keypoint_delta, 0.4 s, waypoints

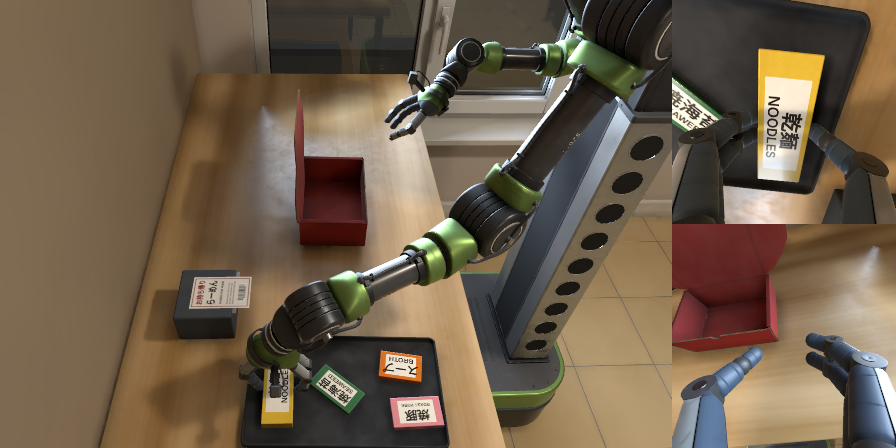R 170 780 1096, -71 70 -6, 1 9 100, 47, tips 0 -33 145, 12 32 146, -12 32 147. L -76 905 470, 2 100 0, -100 2 -4, 50, tips 0 34 145, 12 -34 146, -12 -34 147. Base. Camera 928, 2 72 70, 100 -3 0

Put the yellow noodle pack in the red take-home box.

R500500500500500496500500505t500500500i500500500m500500500 L500464499514500501484501500t500493499i500507499m500507499 B500500500
